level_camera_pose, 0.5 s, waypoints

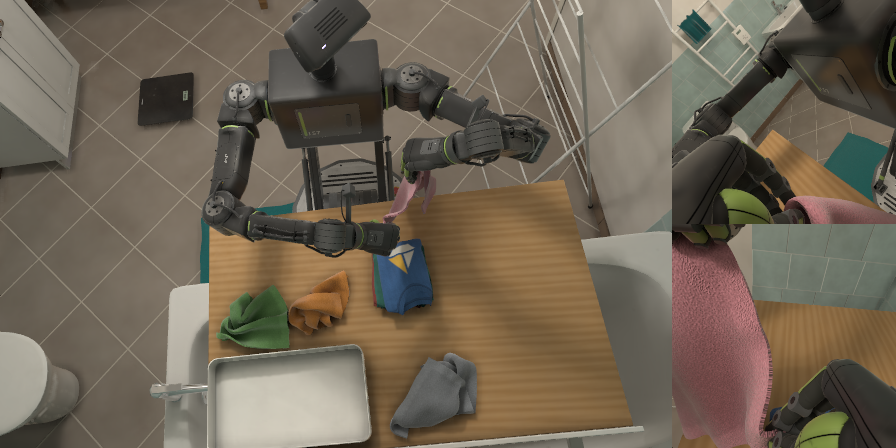R -10 1214 480, 7 88 47, 97 5 -23, 0, tips 15 44 124, 22 52 126, 5 44 122, -13 47 122, -28 49 109. L 68 1069 566, -11 99 1, 95 10 -28, 0, tips 19 -42 123, 19 -59 125, 2 -49 127, -13 -48 122, -27 -49 110. Base. Camera 2248, -10 92 38, 99 11 0
R497804370507588547597505477000t500500500i500500500m500500500r500500500l500500500 L517767392489599501595510472000t500500500i500500500m500500500r500500500l500500500 B500500500

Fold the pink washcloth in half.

R503800372511593535592504461000t505537478i496475487m500494496 L531770391488599498599512493000t502466480i501518492m502513493
